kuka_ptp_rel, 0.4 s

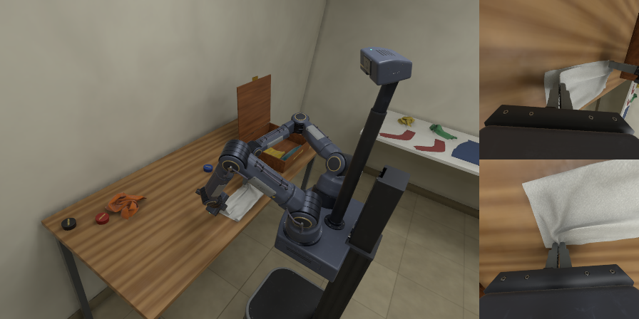R joints 22 73 56 98 -88 72 -109, 485 -68 34, 9 0 -100, -1 100 0, 3. L joints 17 48 -2 105 -143 -36 -52, 452 168 28, 7 -62 -78, -5 -79 61, 2. Torso joints 591. Base. Camera -139 1032 1006, 44 -71 -55, -81 -58 11

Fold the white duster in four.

R: PTP_REL {A1 0.14, A2 -0.18, A3 0.12, A4 -0.19, A5 0.29, A6 0.03, A7 -0.49}
R: GRIP(17.7)
L: PTP_REL {A1 -0.21, A2 -0.03, A3 -0.17, A4 -0.42, A5 -0.20, A6 -0.44, A7 0.37}
L: GRIP(17.0)
